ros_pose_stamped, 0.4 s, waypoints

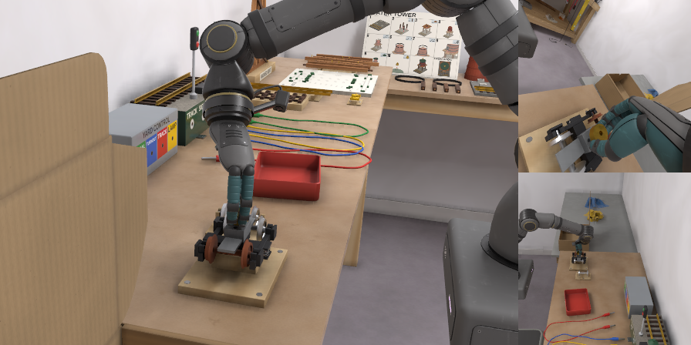R 457 162 89, 0 0 -100, -34 94 0, 18, tips 12 24 104, 17 56 105, 3 54 105. Base. Camera 274 865 404, 21 -92 -34, -97 -23 5
pose: {position: {x: 0.4571, y: 0.1620, z: 0.0885}, orientation: {x: -0.174, y: 0.985, z: 0.000, w: 0.002}}
gripper: {position: 0.0183}
thumb: {thumb_x: 0.0120, thumb_y: 0.0237, thumb_z: 0.1040}
index: {index_x: 0.0172, index_y: 0.0559, index_z: 0.1053}
middle: {middle_x: 0.0032, middle_y: 0.0535, middle_z: 0.1046}
base: {forward: 0.0000, left: 0.0000, turn_left: 0.000}

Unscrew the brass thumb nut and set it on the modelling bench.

pose: {position: {x: 0.4573, y: 0.1621, z: 0.0880}, orientation: {x: -0.599, y: 0.801, z: -0.003, w: 0.001}}
gripper: {position: 0.0038}
thumb: {thumb_x: 0.0141, thumb_y: 0.0409, thumb_z: 0.0990}
index: {index_x: 0.0175, index_y: 0.0420, index_z: 0.1015}
middle: {middle_x: 0.0032, middle_y: 0.0497, middle_z: 0.1038}
base: {forward: -0.0001, left: 0.0001, turn_left: 0.000}
